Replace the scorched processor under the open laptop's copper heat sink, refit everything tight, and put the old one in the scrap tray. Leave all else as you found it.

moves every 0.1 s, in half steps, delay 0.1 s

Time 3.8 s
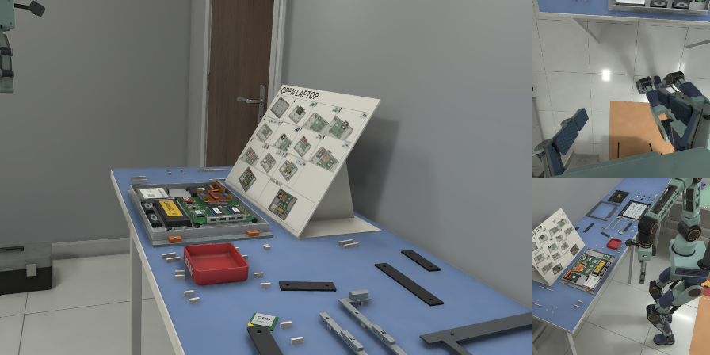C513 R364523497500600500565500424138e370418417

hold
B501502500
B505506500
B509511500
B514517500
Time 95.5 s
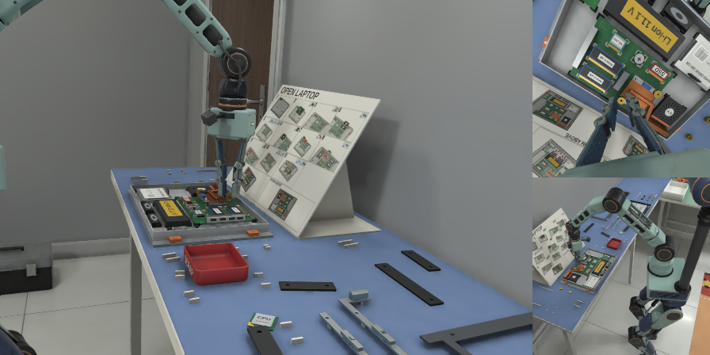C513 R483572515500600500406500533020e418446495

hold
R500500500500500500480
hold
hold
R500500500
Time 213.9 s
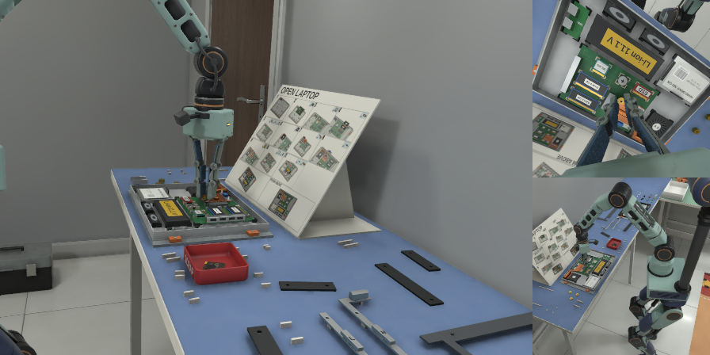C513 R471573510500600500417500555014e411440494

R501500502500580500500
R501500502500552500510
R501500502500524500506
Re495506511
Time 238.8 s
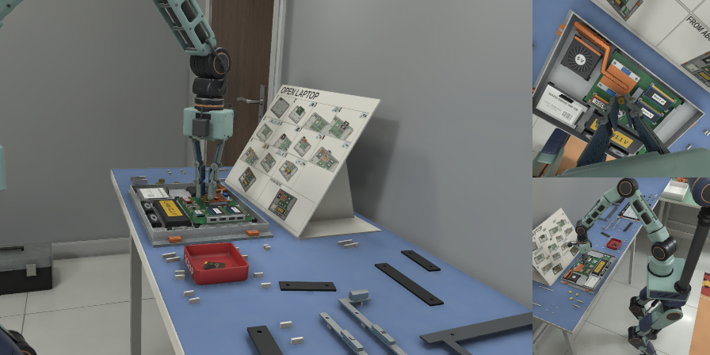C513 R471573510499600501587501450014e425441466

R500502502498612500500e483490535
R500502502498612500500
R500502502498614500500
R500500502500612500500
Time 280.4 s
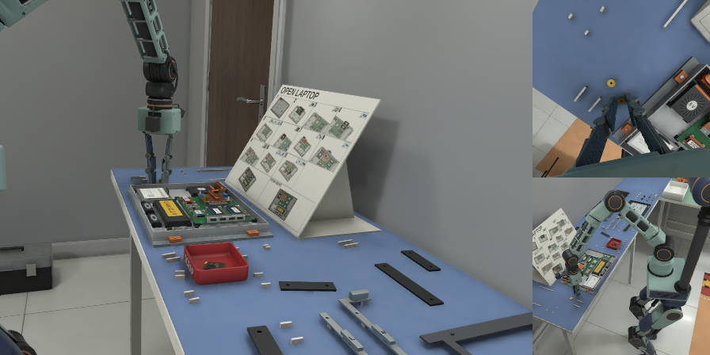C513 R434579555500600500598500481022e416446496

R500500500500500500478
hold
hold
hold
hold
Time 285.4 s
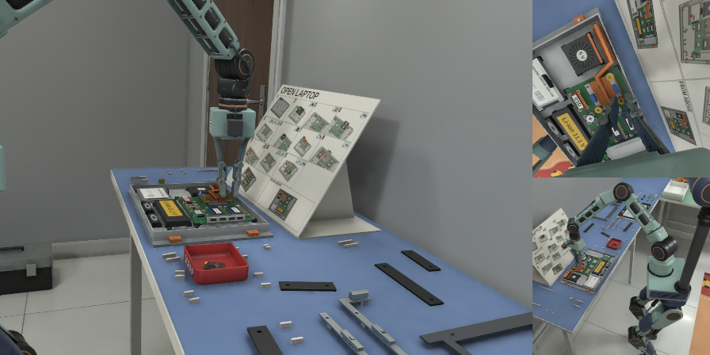C513 R483572515500600500599500514014e433451464

R500502500500610500500
R500502500500612500500
R500502502500610500500
R500502502502610500500e487494528
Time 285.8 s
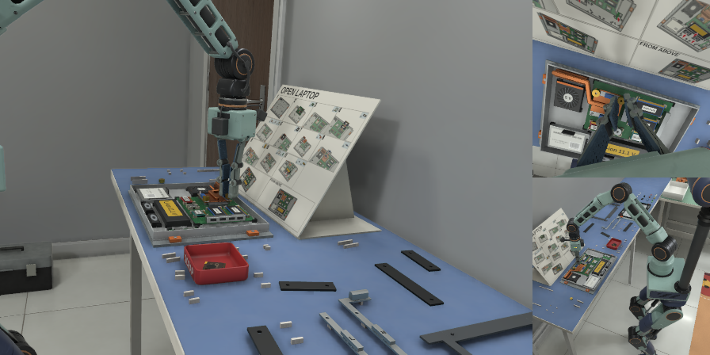C513 R483572515500600500568500427014e428447474

R500502502502610500500
R500502502502610500500
R500502502500612500500
R500502502500612500500
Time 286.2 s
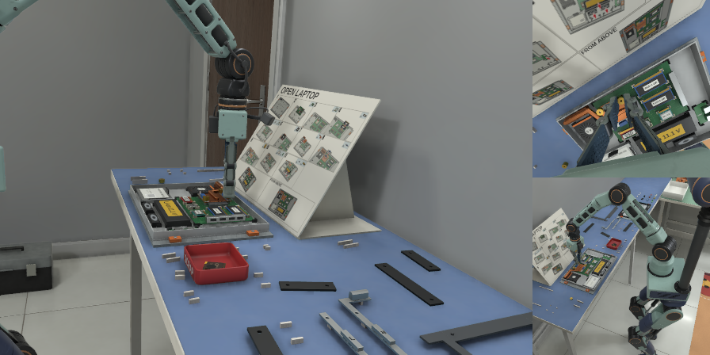C513 R483573515500600500492500400014e425446481

R500502502502612500500
R500502502502610500500
R500502502502610500500e489502528
R500500502500610500500
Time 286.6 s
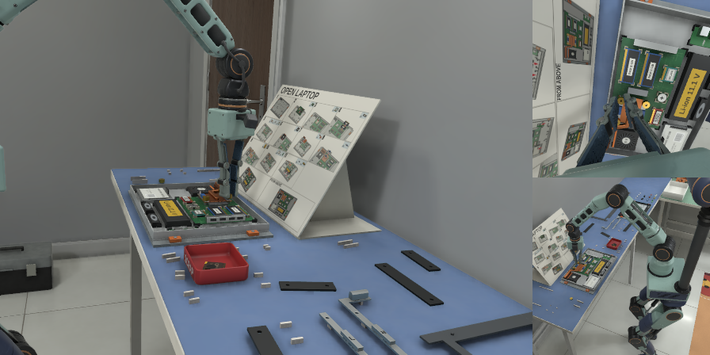C513 R483573515500600500420500440014e421446488

R500500502500610500500
R501500502502610500500
R501500502502612500500
R501500502500610500500
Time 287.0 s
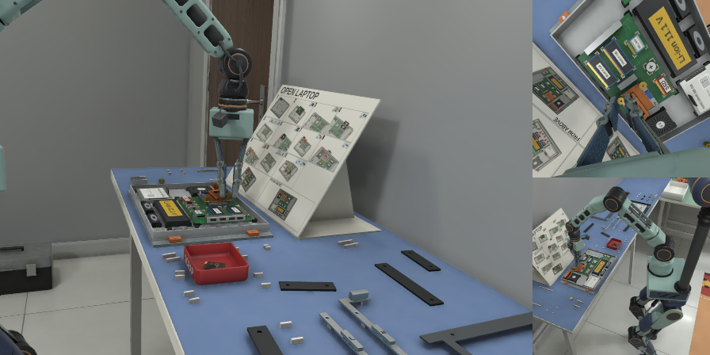C513 R483573515500600500400500509014e419446493

R501500502500610502500
R501500502500606500500e489508528
R501500502500578500500
R501500502500548500510
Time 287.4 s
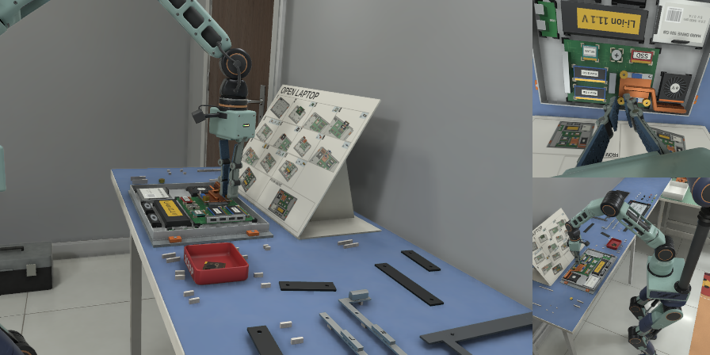C513 R483573515500600500445500583014e415448501

R501500502500522500506
R500500502
hold
hold
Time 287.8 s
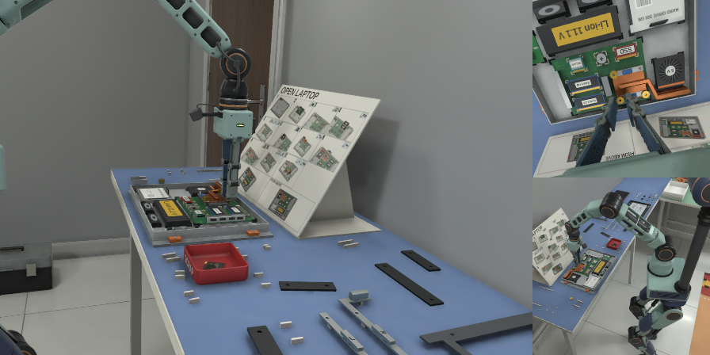C513 R483572516500600500458500591020e415448502

hold
R500500500500452500500
R498498500500402500500
R500498498500382500500
R500498498500384500500
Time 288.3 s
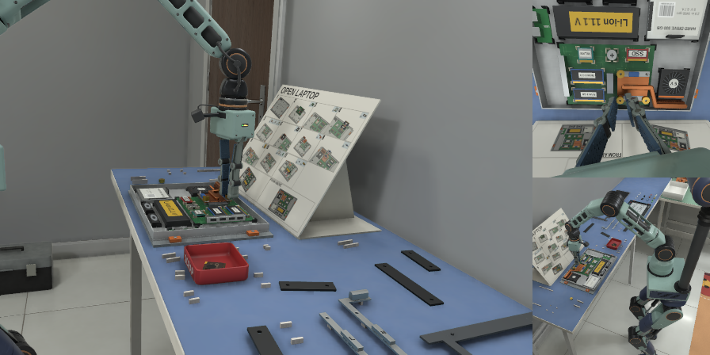C513 R483572515500600500422500562020e417447498

R500500500500384498500
R500500500500384500500
R500500500500382500500
R500500500500382500500e519496457
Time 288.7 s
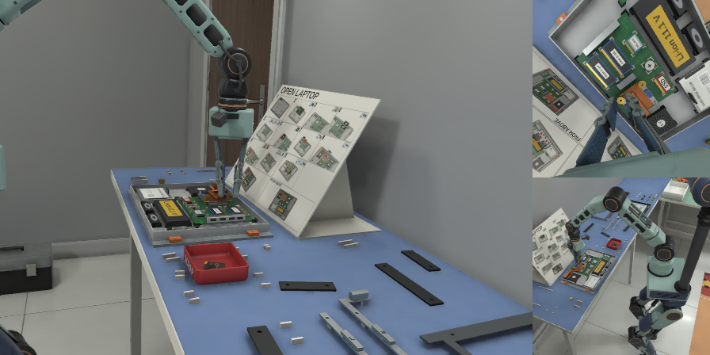C513 R483572515500600500400500490020e419446492

R499500498500386500500
R500498498500386500500
R500500500500384500500
R500500500500382500500
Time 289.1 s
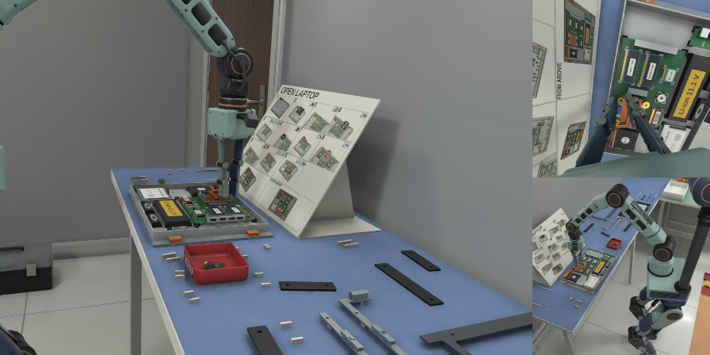C513 R483572515500600500453500412020e424445482

R500500500500382500500
R500500500500382500500
R500502500500382500500
R500502500500382500500e521510460
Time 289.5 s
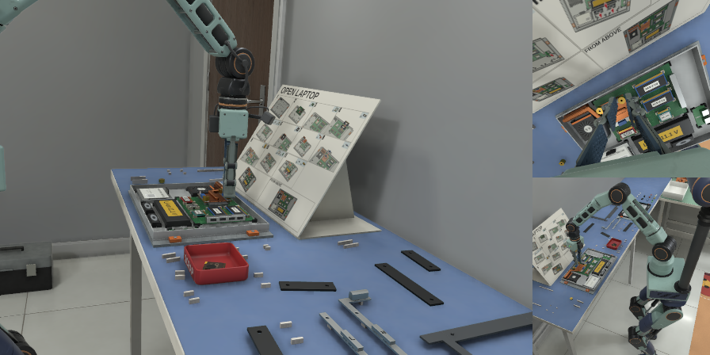C513 R483572515500600500538500408020e428447475

R500500500500382500500
R500500500500384500500
R500500500500384500500
R500502500500382500500
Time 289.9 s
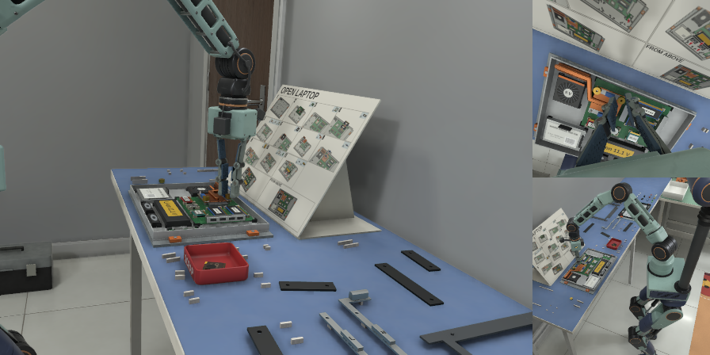C513 R483572515500600500596500471020e432449467

R500500498500384498500
R500500500500382498500e518520463
R500500500500384500500
R500500500498384500500
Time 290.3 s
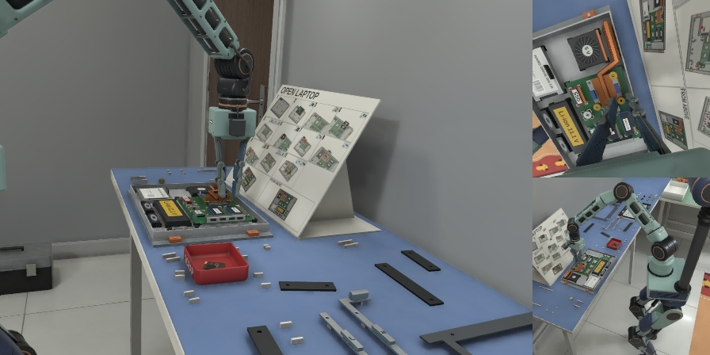C513 R483572515500600500583500556020e435453460

R500502500498384500500
R498502501500384500500
R500500498500386500500e517528465
R500500500500388500500
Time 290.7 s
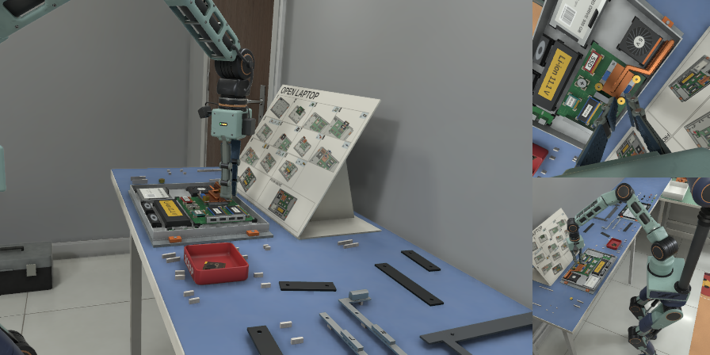C513 R483572515500600500511500599020e439458453

R500500500500416500500
R500500500500452500480
R498500500500478500500
R500502500
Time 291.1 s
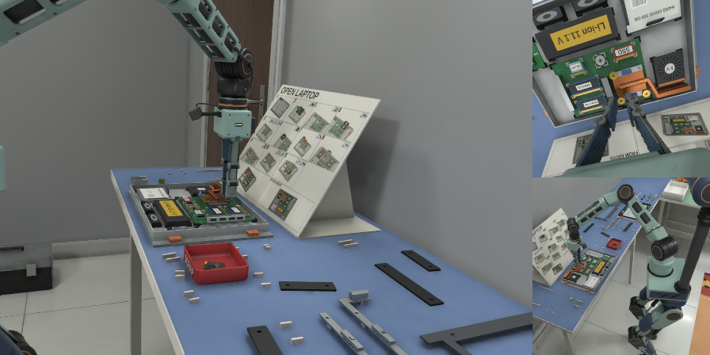C513 R483572515500600500458500591018e440461450

hold
hold
hold
hold
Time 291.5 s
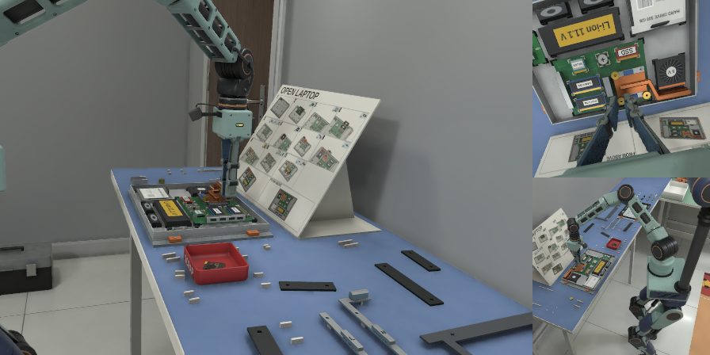C513 R483572515500600500457500590014e440461450

hold
R500500500500546500500
R500500500500594500500
R500500500500610500500
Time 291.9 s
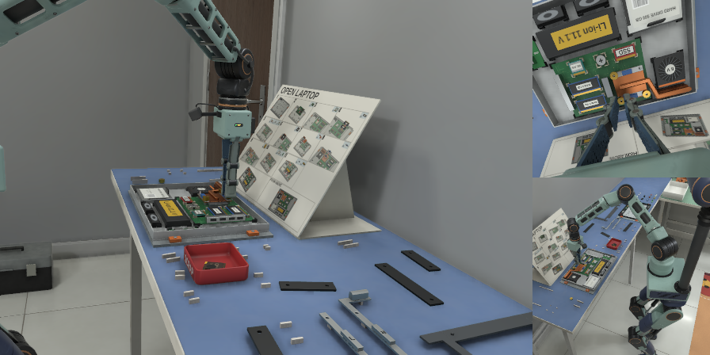C513 R483572515500600500479500598014e439459453

R500500500500612500500e488480524
R500500500500612500500
R500500500500612500500
R500500500500612500500
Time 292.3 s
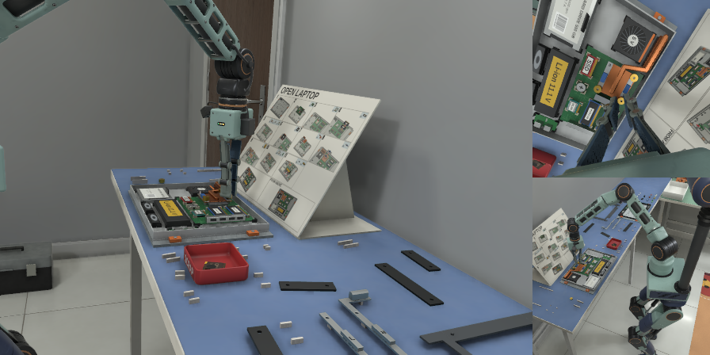C513 R483572515500600500560500580014e436454459

R500500500500612500500
R500500500500612500500
R500500500500612500500
R500500500500612500500
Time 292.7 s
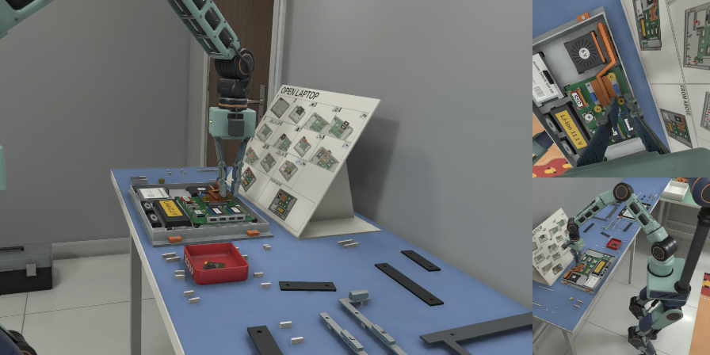C513 R483572515500600500600500509014e432450466

R500500500500610500500e487488528
R500500500500612500500
R500500500502612500500
R500500500502614500500
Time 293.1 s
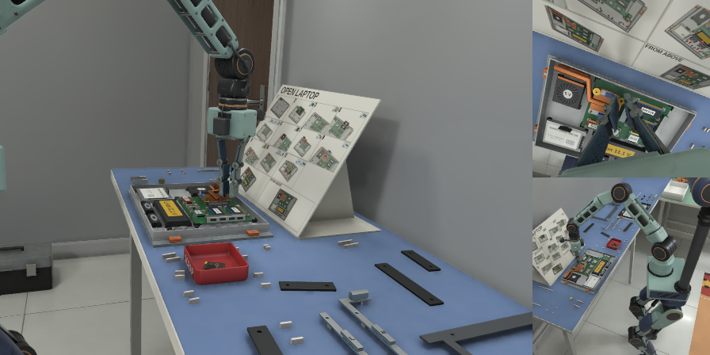C513 R483572515500600500573500432014e429447473

R500500500500610500500
R500500502500612502500
R500500502500612500500
R500500502500610500500
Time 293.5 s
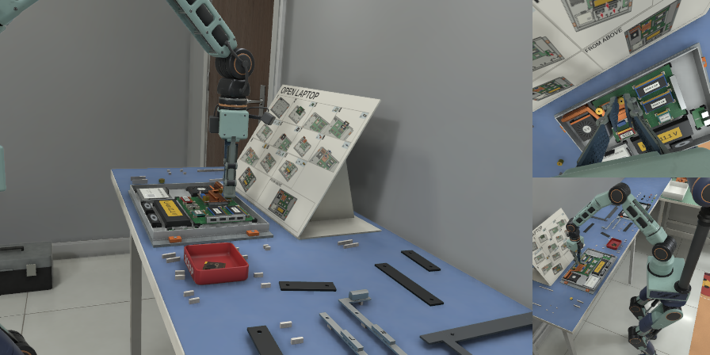C513 R483572515500600500498500400014e425446480

R500500502500612500500
R500500502502612500500e485498527
R500500502502608500500
R500500502500578500500
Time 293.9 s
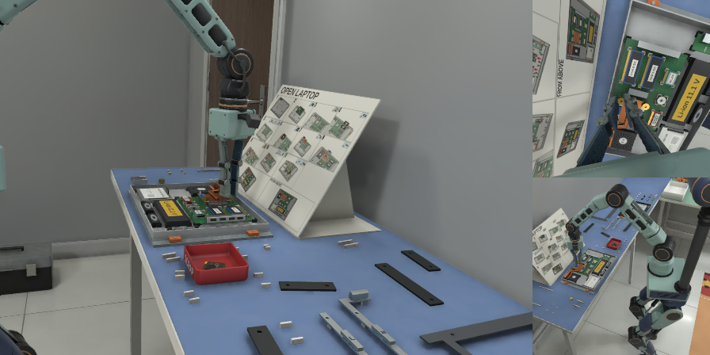C513 R483572515500600500424500435014e422446487

R500500502500546500510
R500500502500520500506
R500500502500506500500
R500500500
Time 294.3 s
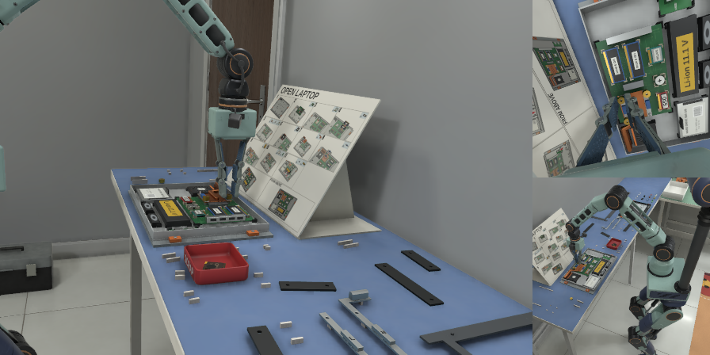C513 R483572515500600500408500461020e421446489

hold
hold
R500500500500454500500
R500500500500406500500
R500498498500388500500
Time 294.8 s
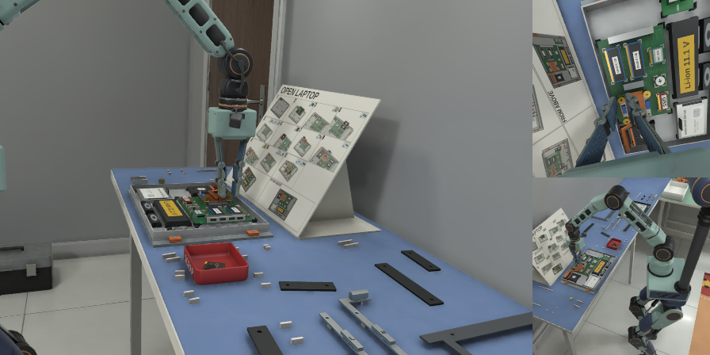C513 R483572516500600500419500441020e422446486

R500498498500390500500e518500461
R500500500500390500500
R500502500500390500500
R500500500500388498500
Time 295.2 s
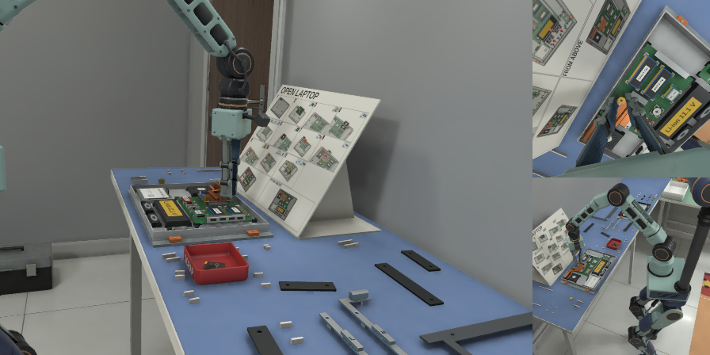C513 R483572515500600500479500402020e425446481

R500500500500390498500
R500500500500390500500
R500502500498390500500e520512464
R500500500498390500500
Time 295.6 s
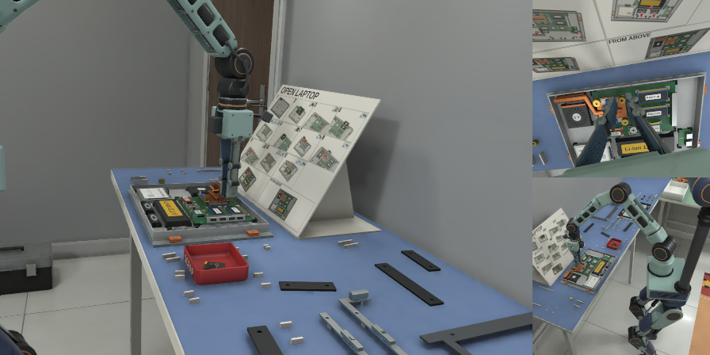C513 R483572515500600500567500426020e429448472

R500500498500392500500
R500500500500390500500
R498502500500390500500
R500500500500390500500
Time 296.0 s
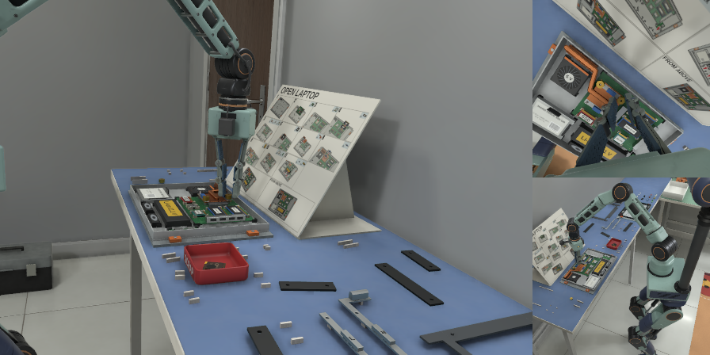C513 R483572515500600500600500500020e433450465

R500500500500392500500
R500500500500390500500e519522466
R500502500500390500500
R500500498500390500500
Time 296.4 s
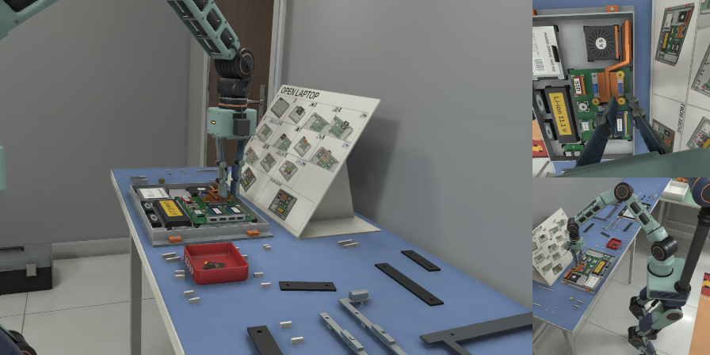C513 R483572515500600500568500574020e437455458

R500500500500390500500
R500500500500390500500
R500502500500396500500e513526472
R500502500500422498500
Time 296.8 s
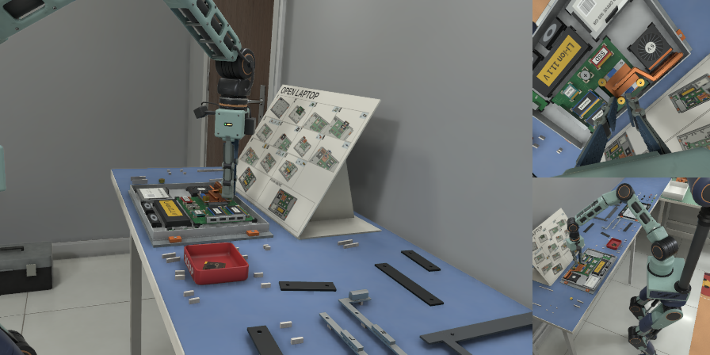C513 R483572515500600500492500600020e440460452

R500502500500454498500
R500500502500478500500
hold
hold
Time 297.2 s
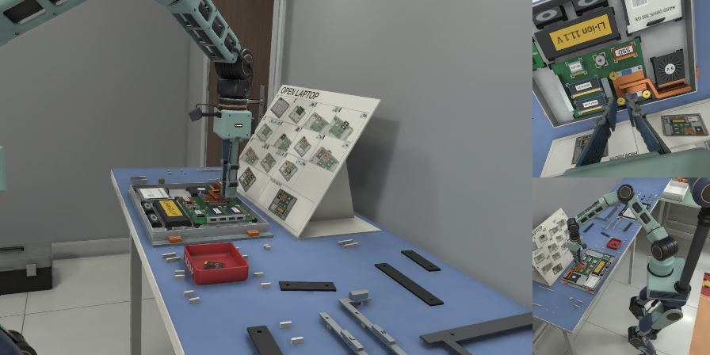C513 R483572515500600500461500592020e440461451

R498500500500500500480
hold
hold
hold
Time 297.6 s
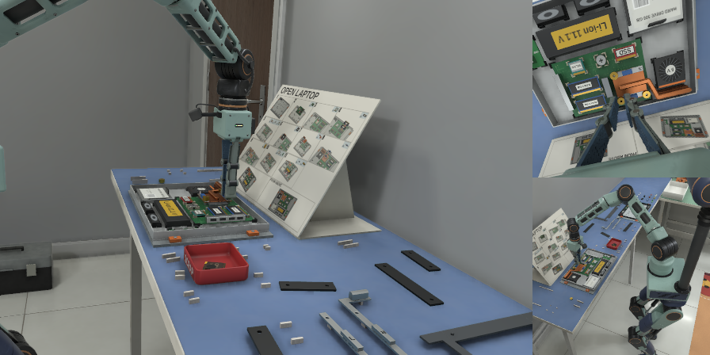C513 R483572515500600500461500592015e440461450

hold
hold
hold
hold
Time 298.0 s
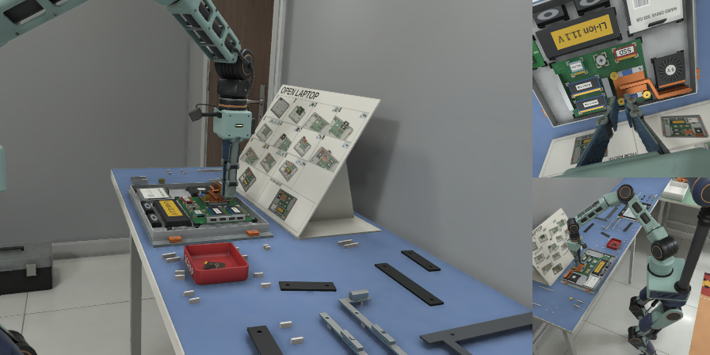C513 R483572515500600500461500592014e440461450

R500500500500548500500
R500500500500594500500
R500500500500610500500e488478524
R500500500500612500500
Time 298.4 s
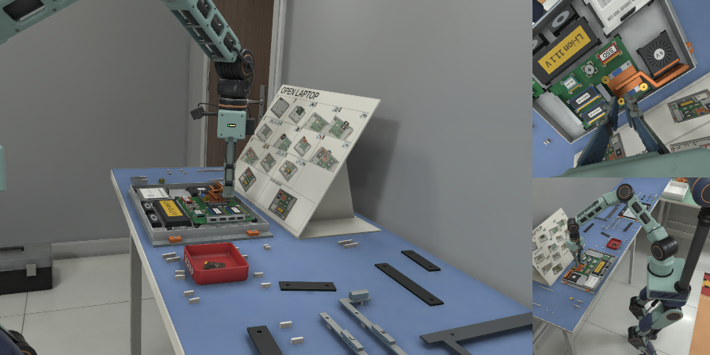C513 R483572515500600500515500599014e438458454

R500500500500610500500
R500500500500608500500
R500500500500610500500
R500500500500610500500
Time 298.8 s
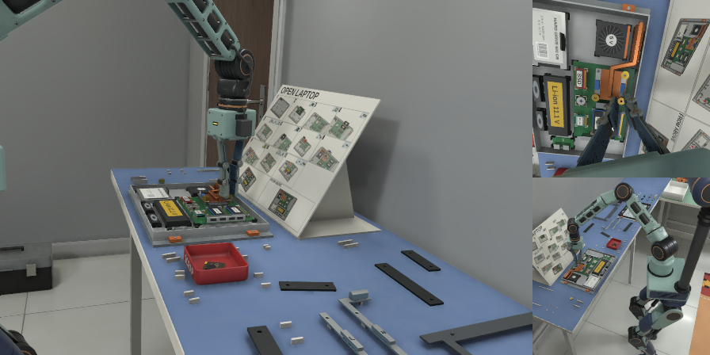C513 R483573515500600500583500555014e435453461

R500500500500610500500e487484528
R500500500500610500500
R500500500500610500500
R500500500500612502500
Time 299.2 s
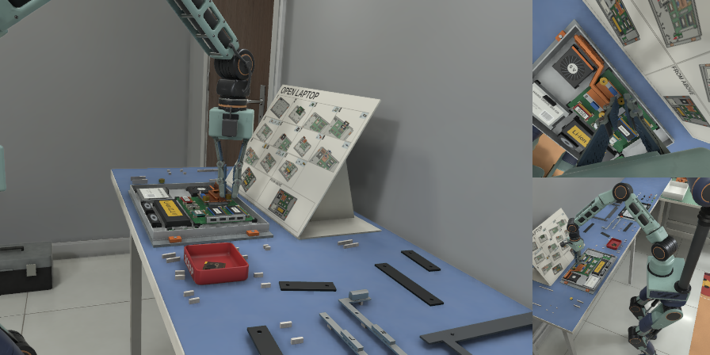C513 R483573515500600500597500475014e432449468

R500500500500610502500
R500500500500610500500
R500500500500610500500
R500500500502610500500
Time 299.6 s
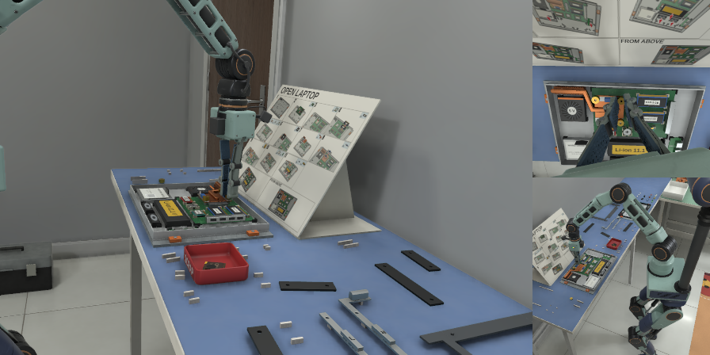C513 R483573515500600500556500417014e429447473

R500500500500610500500e485494525
R500500502500610500500
R500500502500610500500
R500500502500610500500
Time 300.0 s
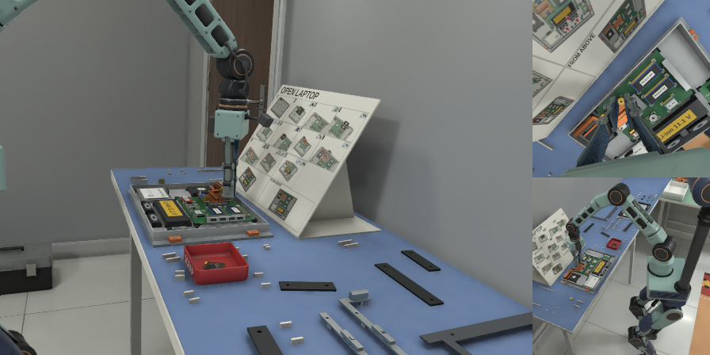C513 R483573515500600500466500406014e425446482

R500500502502608500500
R500500502502604500500
R500500502500578500500
R500500502500546500510
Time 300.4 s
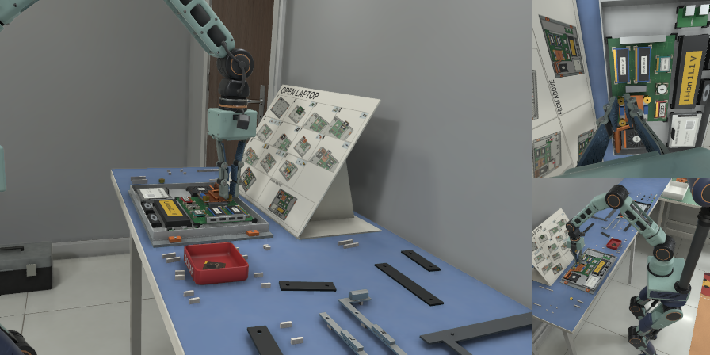C513 R483573515500600500412500453014e421446488

R500500502500520500506
R500500500500506500500
hold
hold
